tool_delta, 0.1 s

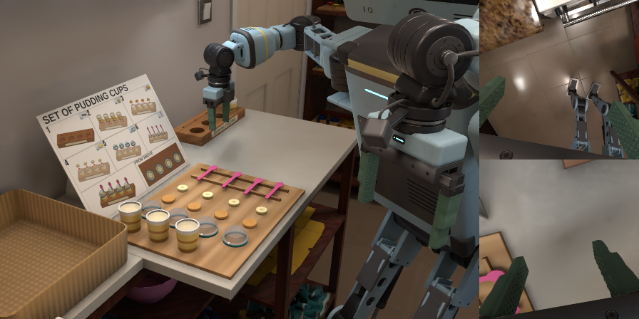R -51 585 1502, 1 100 2, 48 -2 88, 70. L 209 335 557, 0 100 0, -51 0 86, 110. Base. Camera 1560, 1 43 90, 100 -2 0

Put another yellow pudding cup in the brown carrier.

R478450500500500500500 B500500500
